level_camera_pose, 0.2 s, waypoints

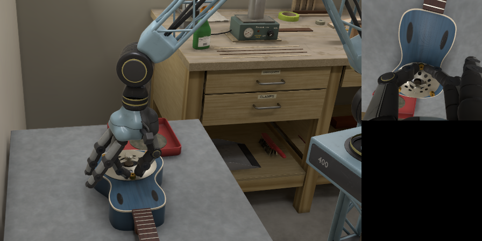R -73 695 1053, -1 100 -1, -93 -1 -37, 9, tips 0 -18 175, 30 110 169, 0 14 177, -30 100 174. Camera 780, 3 46 89, 100 -7 0
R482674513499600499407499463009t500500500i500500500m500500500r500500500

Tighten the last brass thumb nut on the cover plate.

R482674514500600499400500504000t500503499i500501499m500494499
